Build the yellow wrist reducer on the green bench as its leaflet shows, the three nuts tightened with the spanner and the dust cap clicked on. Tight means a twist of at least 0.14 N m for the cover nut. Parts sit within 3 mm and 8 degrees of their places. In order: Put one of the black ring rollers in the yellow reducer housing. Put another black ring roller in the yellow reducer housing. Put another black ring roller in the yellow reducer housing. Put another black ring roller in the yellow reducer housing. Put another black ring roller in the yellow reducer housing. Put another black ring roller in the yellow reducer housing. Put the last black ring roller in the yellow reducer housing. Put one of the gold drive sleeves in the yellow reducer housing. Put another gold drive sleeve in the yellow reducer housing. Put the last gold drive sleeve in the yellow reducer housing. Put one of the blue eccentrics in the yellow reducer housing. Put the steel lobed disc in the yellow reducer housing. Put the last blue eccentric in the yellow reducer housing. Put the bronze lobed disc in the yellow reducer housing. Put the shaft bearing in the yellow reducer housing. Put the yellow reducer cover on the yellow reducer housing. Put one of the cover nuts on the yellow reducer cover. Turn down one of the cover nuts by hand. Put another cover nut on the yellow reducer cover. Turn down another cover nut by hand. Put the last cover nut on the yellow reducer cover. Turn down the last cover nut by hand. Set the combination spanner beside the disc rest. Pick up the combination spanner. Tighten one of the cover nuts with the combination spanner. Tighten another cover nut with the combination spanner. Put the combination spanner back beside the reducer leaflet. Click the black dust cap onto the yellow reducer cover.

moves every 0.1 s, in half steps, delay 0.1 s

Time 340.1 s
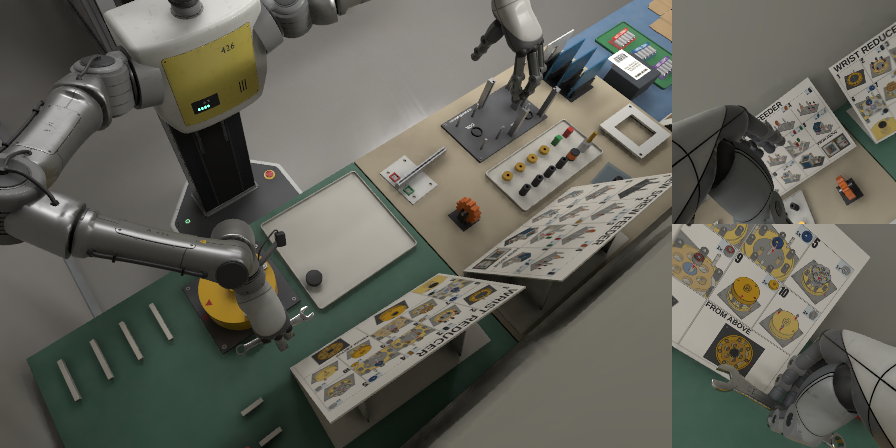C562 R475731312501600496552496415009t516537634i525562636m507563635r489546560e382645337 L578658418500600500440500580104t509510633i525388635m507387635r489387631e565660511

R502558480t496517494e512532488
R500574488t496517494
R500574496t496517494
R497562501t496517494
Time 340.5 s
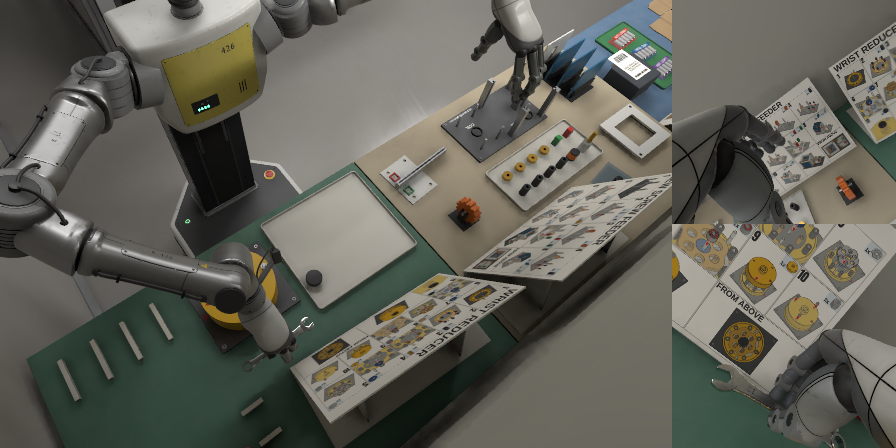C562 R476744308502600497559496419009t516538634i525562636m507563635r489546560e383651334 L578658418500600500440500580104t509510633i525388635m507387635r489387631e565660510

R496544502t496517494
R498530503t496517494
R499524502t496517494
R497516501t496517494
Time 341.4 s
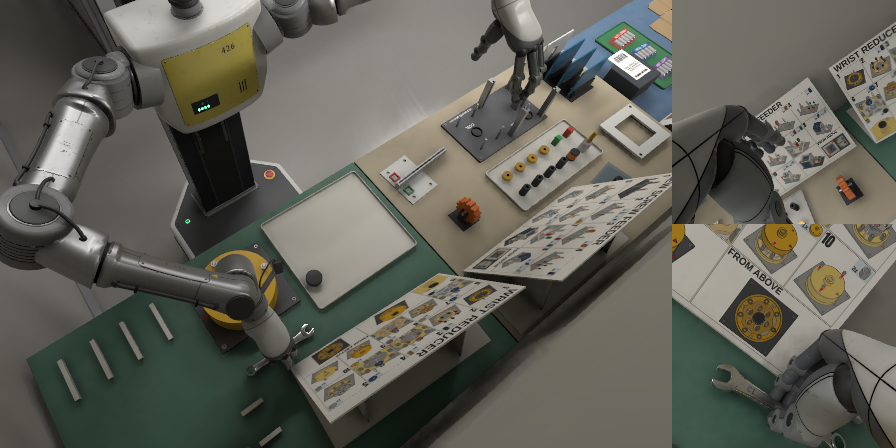C562 R476755308502600496558496419009t516537634i525562636m507563635r489546560e386659332 L578658418500600500440500580104t509510633i525388635m507387635r489387631e565660510

Rt500499500i500501500m500500499
Rm500500499
Ri500501500m500501500
Rt500500499i500501500m500501500
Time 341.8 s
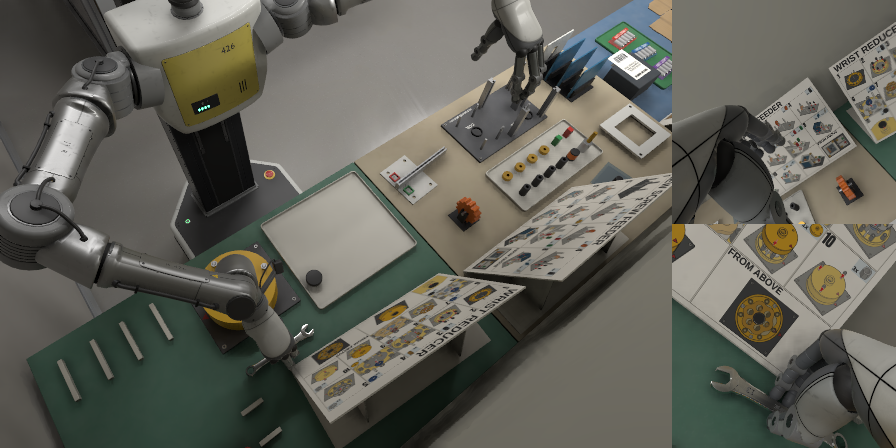C562 R476755308502600496558496419012t516535634i525564636m507564635r489546560e386659332 L578658418500600500440500580104t509510633i525388635m507387635r489387631e565660510

Rt500499500i500502500m500502500
Rt499495500i500506500m500506500r500499504
Ri500506500r500497507
Rr500497507
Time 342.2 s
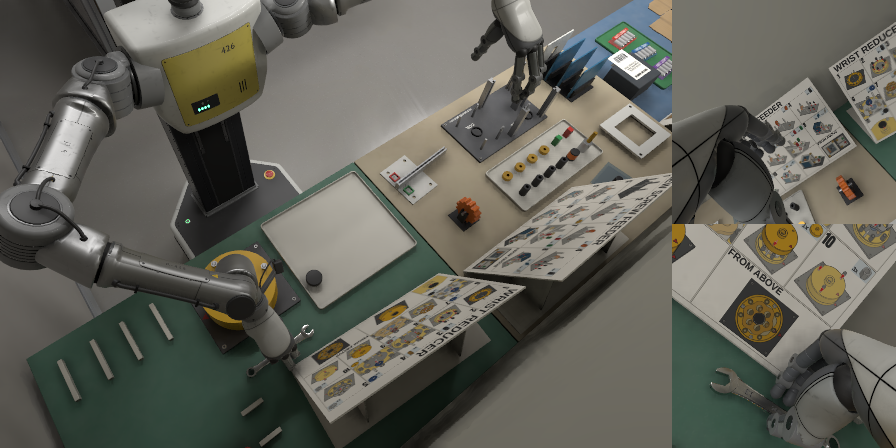C562 R476755308502600496558496419019t516533634i525568636m507568635r489546562e386659332 L578658418500600500440500580104t509510633i525388635m507387635r489387631e565660510

Rr500499506
Rt500499500r500500504
Rr500500503
R497486501
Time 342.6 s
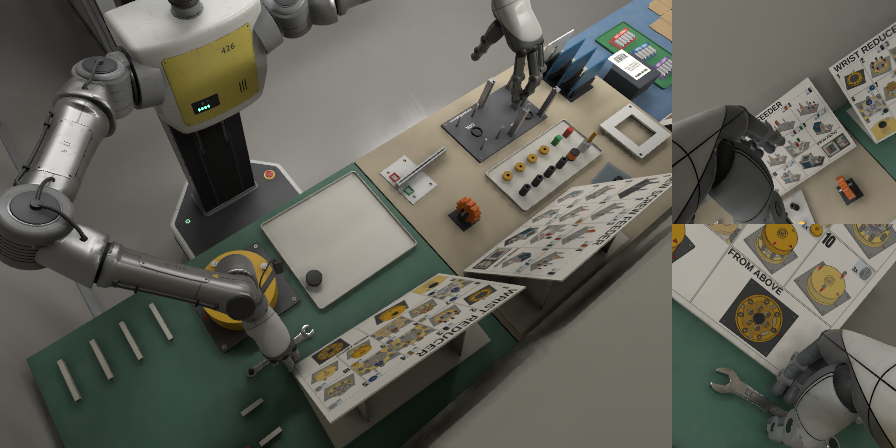C562 R476755308502600496558496419023t515531634i525570636m507570635r489544570e386659332 L578658418500600500440500580104t509510633i525388635m507387635r489387631e565660510

R496466502m499501501r500500501
R503448518501502498500t499496500i500504500m499505501
R511438539500504500500t499493500i500508500m500508500
R522452565502506501500t498490500i500510500m500510500e529466513
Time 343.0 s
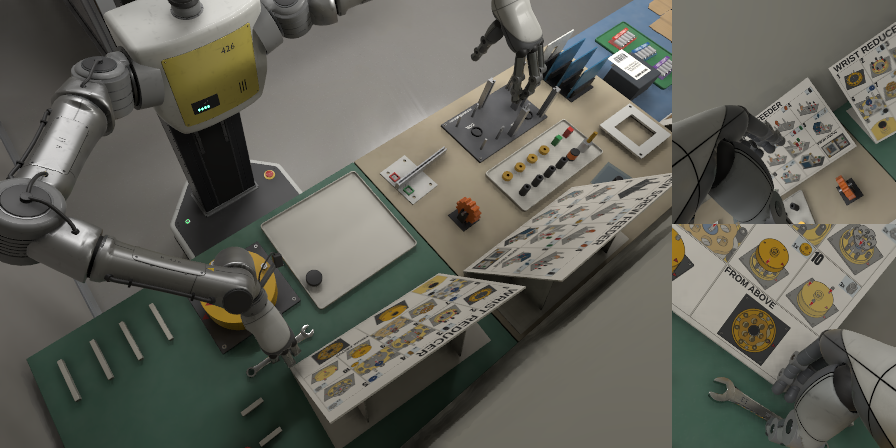C562 R477746312503600497557496418031t515527634i525574636m507575636r489543571e385653334 L578658418500600500440500580104t509510633i525388635m507387635r489387631e565660510

R532478587503508502500t498490500i500510500m500509500e551474512
R534498598503510502500m500506500
R535502601503510502500
R533502600503510502500t500499500
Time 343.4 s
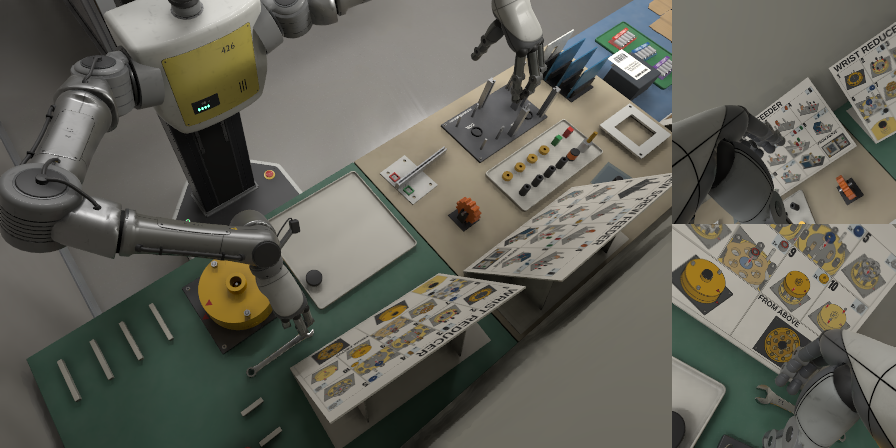C562 R484743331502600499551498414050t513518634i525584636m507584635r489543571e396649336 L578658418500600500440500580104t509510633i525388635m507387635r489387631e565660510

R533502597503510502500
R527502582502508501500
R519500561502506501500
R509500536
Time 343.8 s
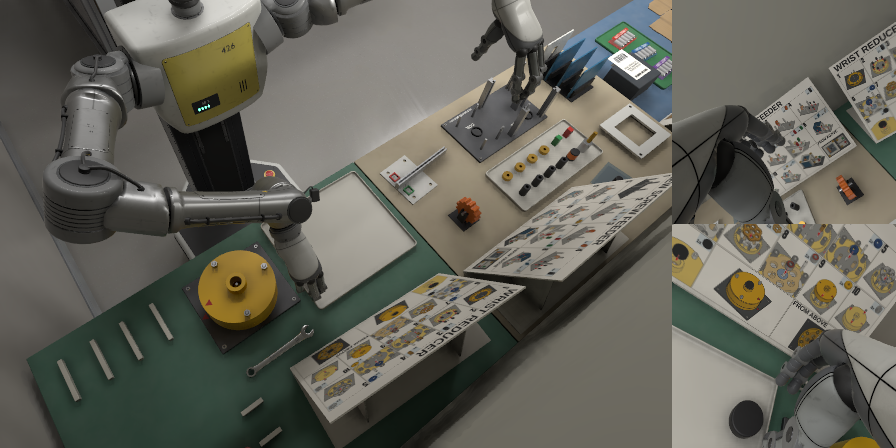C562 R490744347501600500546499411051t513517634i525584636m507584635r489543571e407649339 L578658418500600500440500580104t509510633i525388635m507387635r489387631e565660510

R501500514
hold
R498498499500500500500
hold
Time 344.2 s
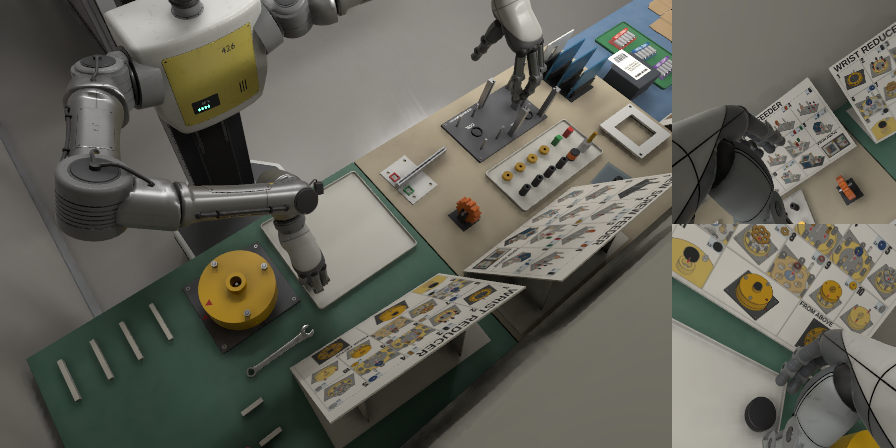C562 R491744350501600500546500411051t513517634i525584636m507584635r489543571e411649340 L578658418500600500440500580104t509510633i525388635m507387635r489387631e565660510

R502506501
R504518500499500502500
R505528499
R504530498
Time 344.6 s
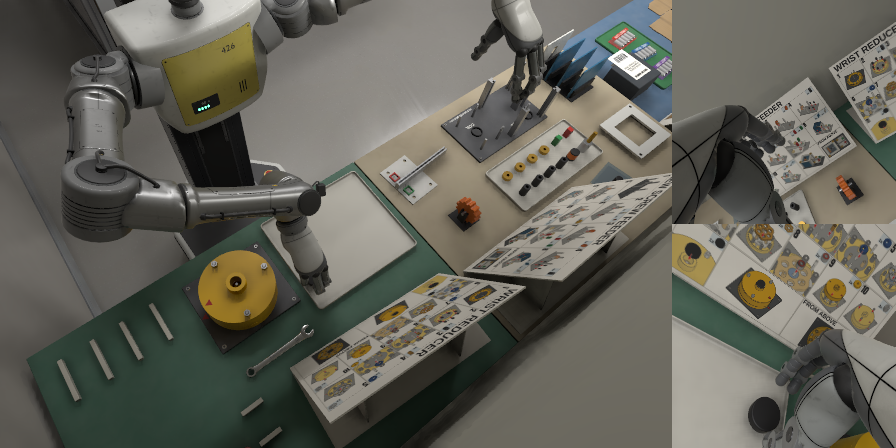C562 R492747350500600500546500411051t513517634i525584636m507584635r489543571e412650340 L578658418500600500440500580104t509510633i525388635m507387635r489387631e565660510

R500530500e514518499
R497528501e514518499
R497516501e510514499
Re503506499
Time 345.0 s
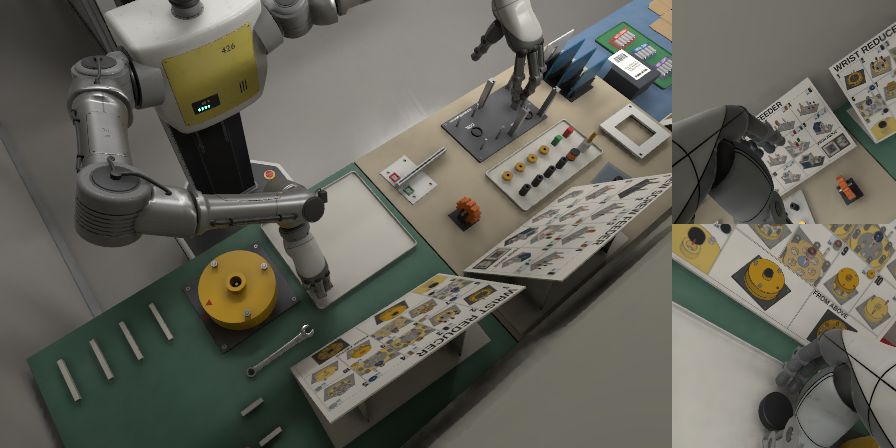C562 R493753349500600500546500411051t513517634i525584636m507584635r489543571e416654340 L578658418500600500440500580104t509510633i525388635m507387635r489387631e565660510

hold
R497498501t500501500i500499500m500499500
Rt501505500i500495500m500496500
Rt501505500i500494500m500495500
